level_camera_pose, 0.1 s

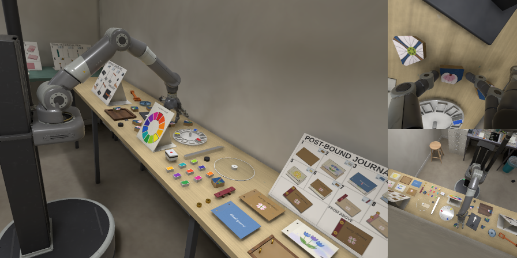R -75 596 1455, 6 99 8, 59 -10 80, 63, tips 0 -44 176, 30 125 157, 0 42 178, -30 125 157. Base. Camera 625, 5 40 92, 99 -12 0
R481649614506599508559490580063t500500500i500500500m500500500r500500500 B500500500

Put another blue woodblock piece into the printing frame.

R481650614506599508559490580063i500500501r500499501
